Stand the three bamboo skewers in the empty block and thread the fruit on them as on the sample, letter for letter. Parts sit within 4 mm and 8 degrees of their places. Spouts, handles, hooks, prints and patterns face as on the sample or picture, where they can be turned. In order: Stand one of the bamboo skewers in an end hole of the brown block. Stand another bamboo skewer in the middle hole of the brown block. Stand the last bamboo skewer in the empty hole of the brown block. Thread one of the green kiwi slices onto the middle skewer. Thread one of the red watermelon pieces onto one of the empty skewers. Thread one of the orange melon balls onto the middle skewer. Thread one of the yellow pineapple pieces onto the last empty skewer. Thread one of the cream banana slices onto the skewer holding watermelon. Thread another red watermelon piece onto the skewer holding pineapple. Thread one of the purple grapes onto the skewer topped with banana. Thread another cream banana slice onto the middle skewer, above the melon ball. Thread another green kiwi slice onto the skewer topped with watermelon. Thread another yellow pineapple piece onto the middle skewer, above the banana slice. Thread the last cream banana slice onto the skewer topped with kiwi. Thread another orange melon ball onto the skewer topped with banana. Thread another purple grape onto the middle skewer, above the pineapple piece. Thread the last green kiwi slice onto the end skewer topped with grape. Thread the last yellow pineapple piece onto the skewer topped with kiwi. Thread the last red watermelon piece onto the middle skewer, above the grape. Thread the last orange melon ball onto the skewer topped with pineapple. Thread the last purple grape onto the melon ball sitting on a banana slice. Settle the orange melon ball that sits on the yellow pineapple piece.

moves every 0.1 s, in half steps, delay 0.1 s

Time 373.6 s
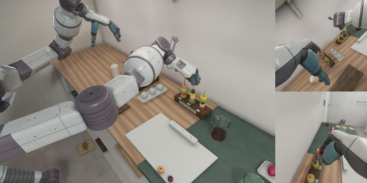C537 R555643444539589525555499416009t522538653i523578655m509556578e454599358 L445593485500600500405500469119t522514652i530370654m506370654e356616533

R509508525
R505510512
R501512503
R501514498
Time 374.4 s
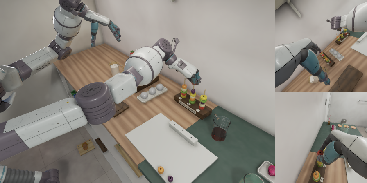C537 R558647449540588525555499416009t522538653i523578655m509556578e452602367 L445593486500600500405500469119t521514652i530370654m506370654e356616533

hold
hold
R502510501
R502512501
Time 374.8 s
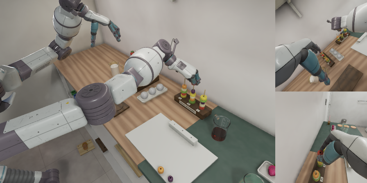C537 R557647449540588525555499416009t522538653i523578655m509556578e452602366 L444593486500600500405500469119t521514652i530370654m506370654e356616533

hold
R502512501
R502514501
hold
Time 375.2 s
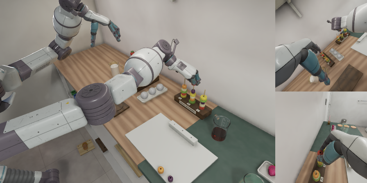C537 R557648449540588525555499416009t523538653i523578655m509556578e452602366 L444592486500600500405500469119t522514652i530370654m506370654e356616533

R499514502
hold
hold
R502510501
